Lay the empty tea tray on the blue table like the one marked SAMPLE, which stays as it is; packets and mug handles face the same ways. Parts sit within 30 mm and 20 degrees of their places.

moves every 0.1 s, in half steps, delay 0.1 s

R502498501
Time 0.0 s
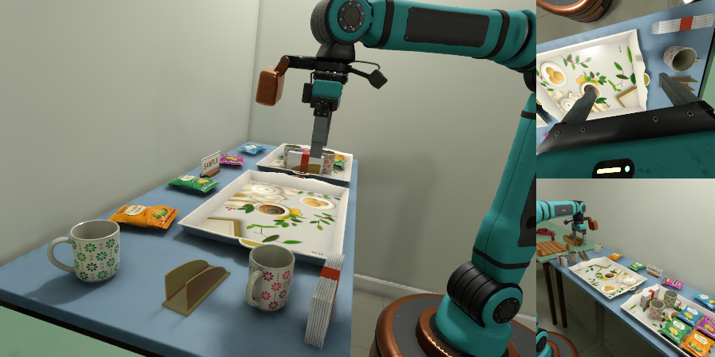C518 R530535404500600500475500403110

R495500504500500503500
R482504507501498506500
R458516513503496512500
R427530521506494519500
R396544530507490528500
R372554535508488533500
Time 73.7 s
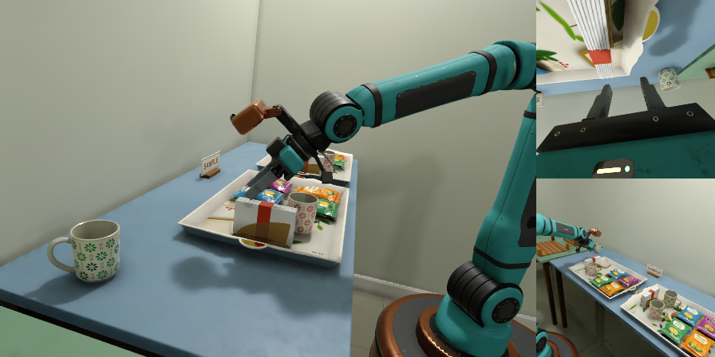C518 R494560408435575495507500400064

R389462452499430502540
R379472448499424502524
R370482443499420502500
R363492440500414500500
R359504438500412500500
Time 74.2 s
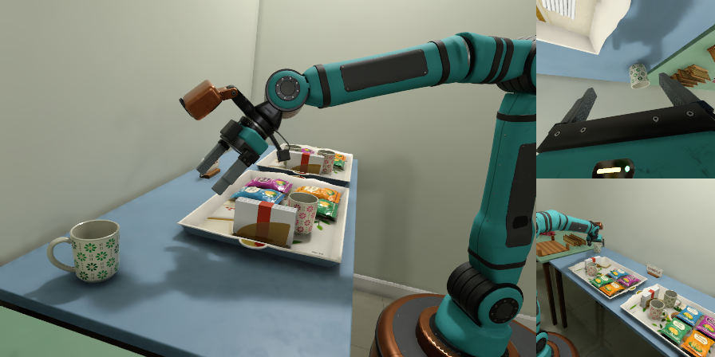C518 R474555399443576469548500412110

R361516439500412500500
R367526441499414502500
R380536443497420500500
R395542447498430499500
R417544454498444499500
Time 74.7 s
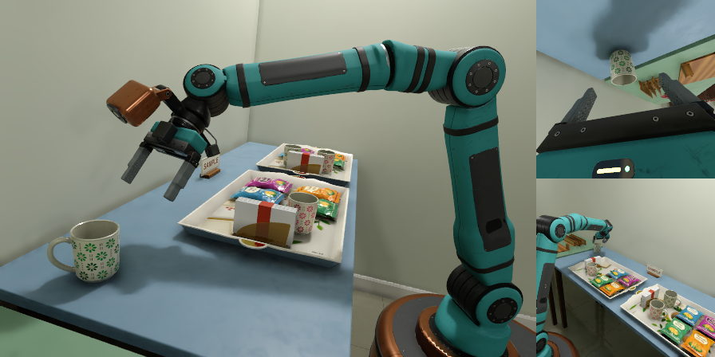C518 R447560386470576443589500454110

R437540461500460500500
R461530471500474500500
R478520479
hold
hold
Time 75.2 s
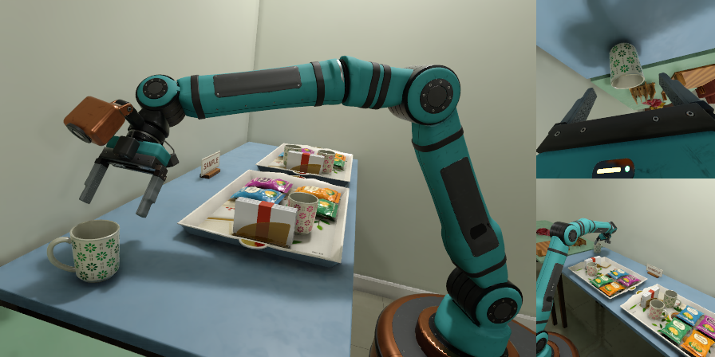C518 R439566380482577439596500472110

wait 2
R502498501
hold
R502498501
R501500498
R499506494499502502500
R498514486
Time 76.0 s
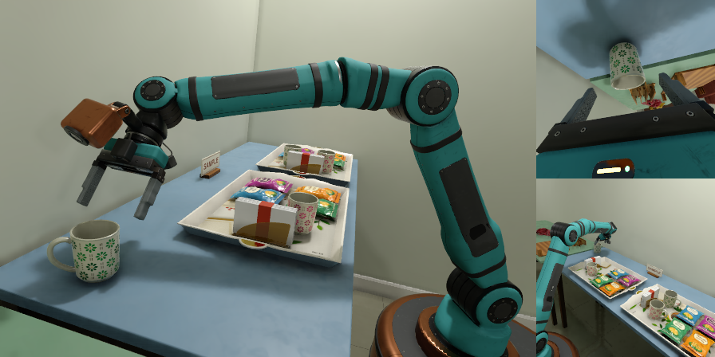C518 R438567380482577438596500472110

R496522479499504502500
R493532470500506500500
R489542462500508500500
R487548458500508500500
R486550455500508500500
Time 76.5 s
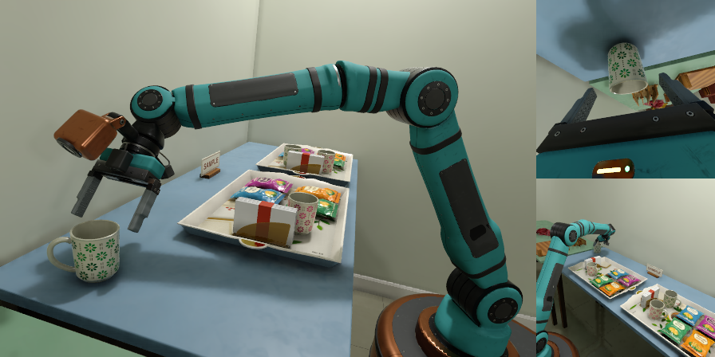C518 R437572376480577439595500469110

R488544459500508500500
R490538463
R492528474499504502500
R496518482499504502500
R498508489
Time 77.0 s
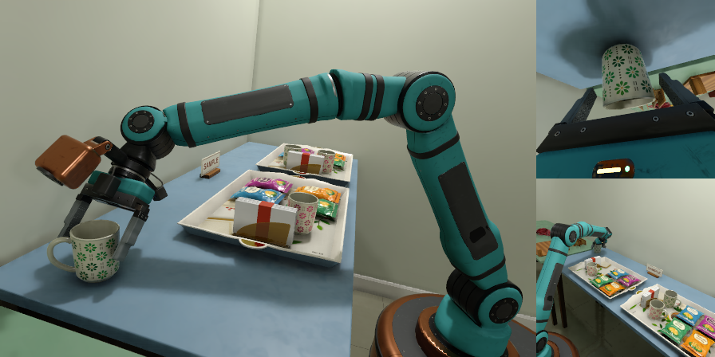C518 R434581367477577440594500465110

hold
hold
R502498501500500500460
R502496501500500500460
R502496501500500500460
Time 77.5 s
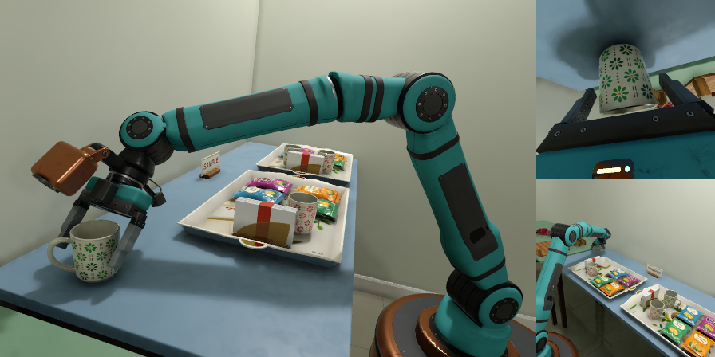C518 R434582366476576440593500464093

hold
hold
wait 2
R503488502
R503480502
R507462508
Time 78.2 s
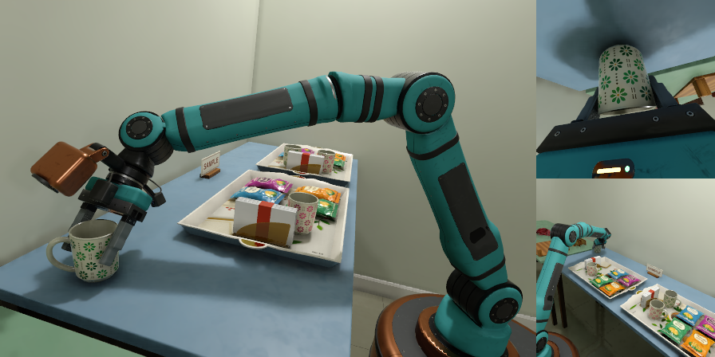C518 R434582366477576440593500464073

R512448511
R515436516
R518432519
R518440519
R517452518
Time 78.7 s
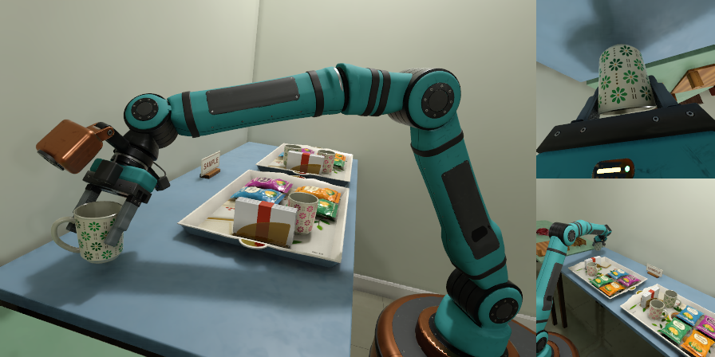C518 R436572369477576440593500464073

hold
hold
hold
hold
R508486509500506500500
R514476518500516500500
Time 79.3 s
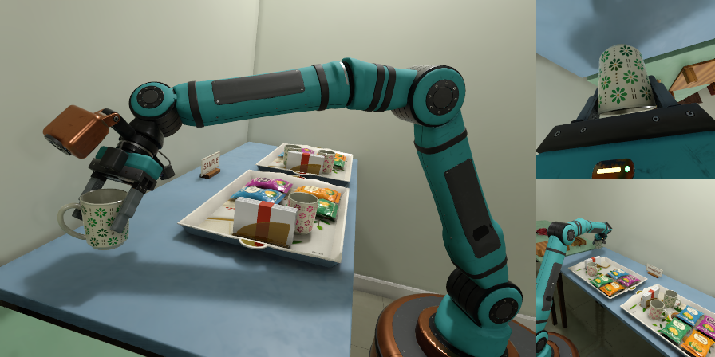C518 R437569370476576440593500463073

R527458535500534500500
R539440554500554500500
R554422575502574501500
R566412592502590501500
R574414602502598501500
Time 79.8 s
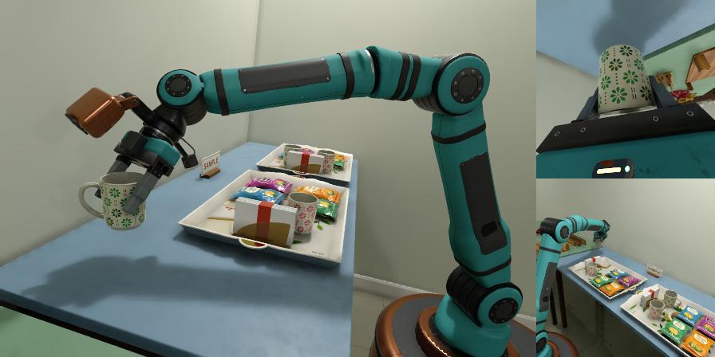C518 R443560378461577449579499439073

R579422608500600503500
R582440611500598503500
R585456613500598503500
R591470615502596501500
R595480618502596501500
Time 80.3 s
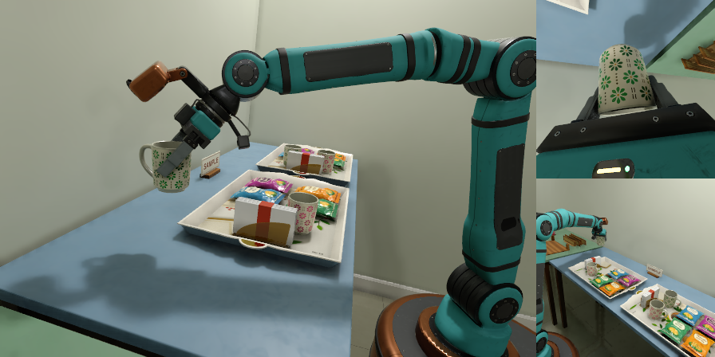C518 R457549399438577482527499404073

R599488621502596501500
R605492628502600501500
R609498631500604500500
R611508632501608498500
R609524626503610500500
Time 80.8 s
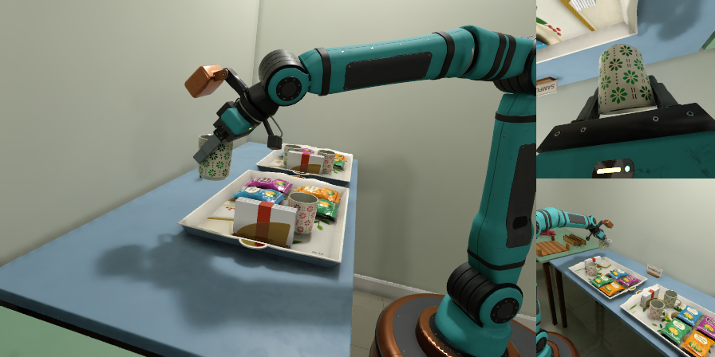C518 R477548424442577526458499409073

R601550612503610500500
R588576596503608500500
R576600576503600500500
R561614558502588497500
R546612542501568498500
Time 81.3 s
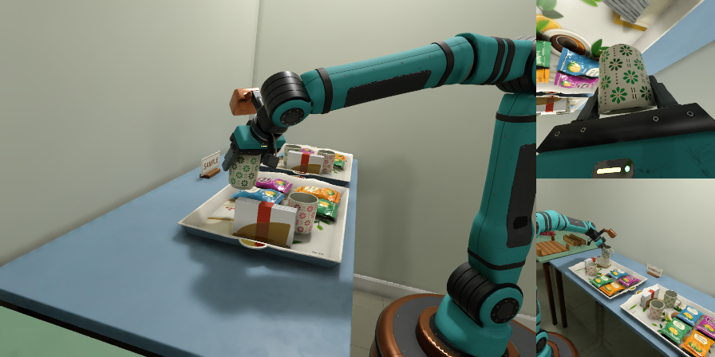C518 R491560441467577555414499450073

R531604528501548498500
R518584516501528498500
R511564508
R506544502
R503528502500502500523
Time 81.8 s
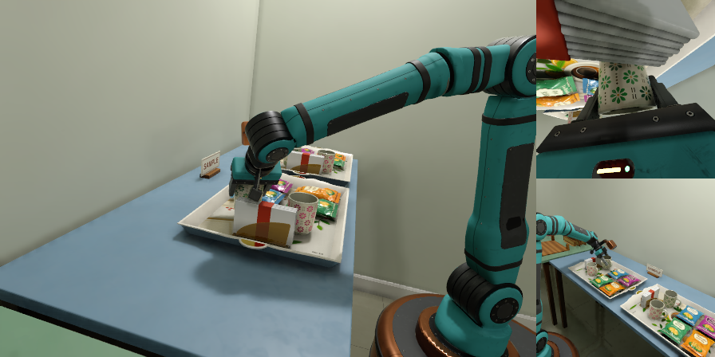C518 R496578446483577562403500474073

hold
hold
hold
hold
hold
R503490500500500500514
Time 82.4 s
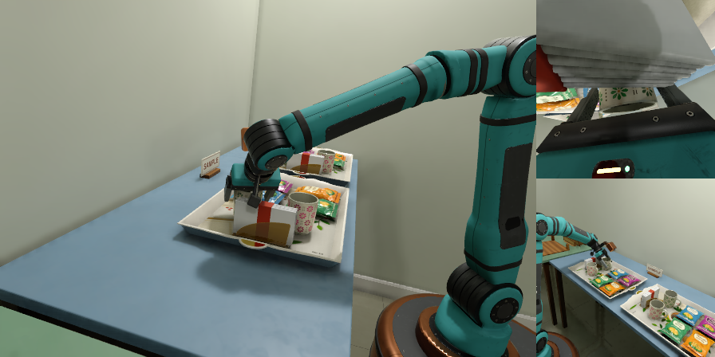C518 R496581446484577562403500475096

R505480496
R506462492
R511442488
R519418484
R530398483
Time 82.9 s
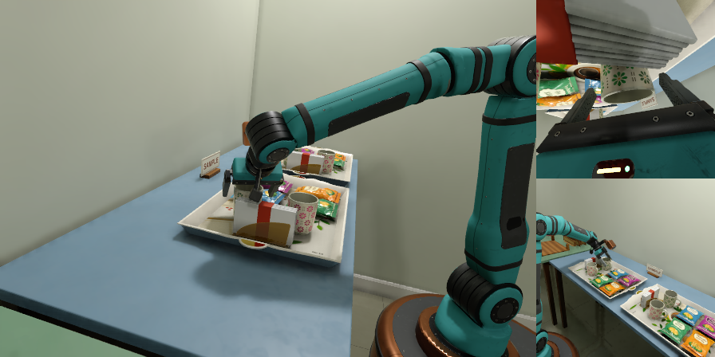C518 R497574444484577562403500475110

R543386482
R553380482
R557390487
R554406491
R544430495
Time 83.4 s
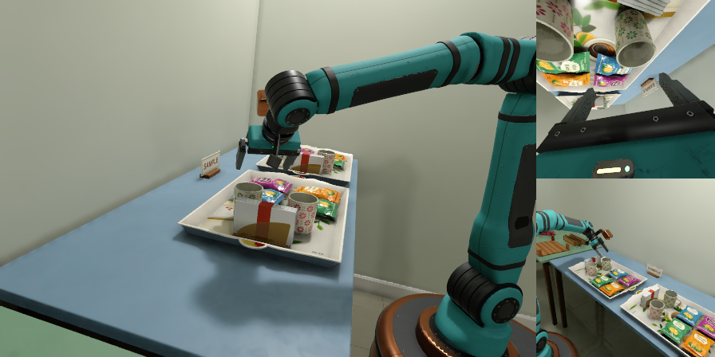C518 R506553441484577562403500475110

R532450497
R520470497
hold
hold
hold
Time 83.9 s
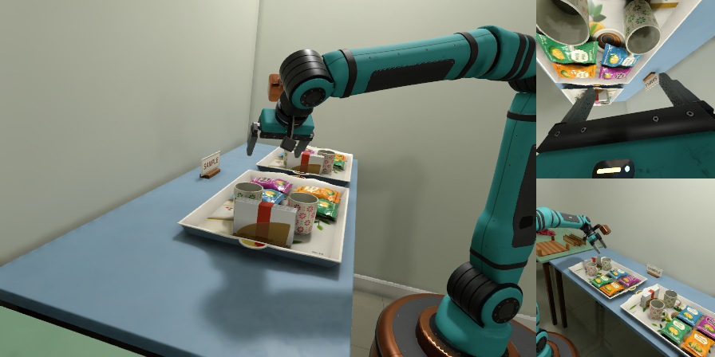C518 R510547441484577562403500475110

R503496502
hold
hold
hold
hold
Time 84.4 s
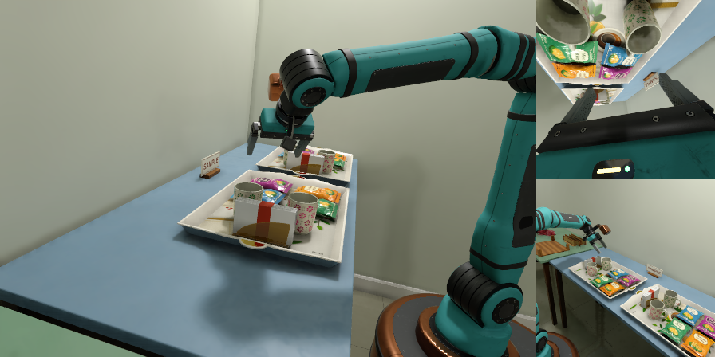C518 R510547441484577562403500475110

hold
hold
hold
hold
hold
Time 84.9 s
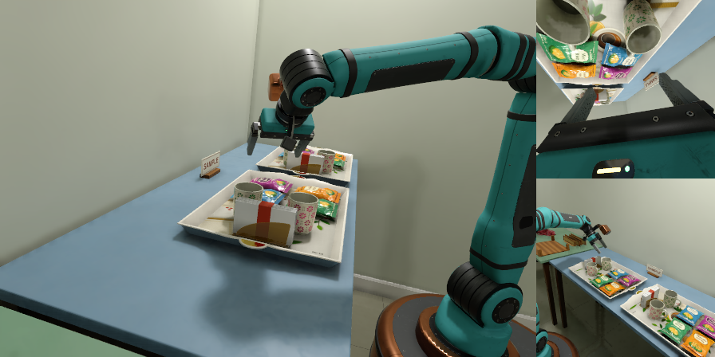C518 R510547441484577562403500475110

done
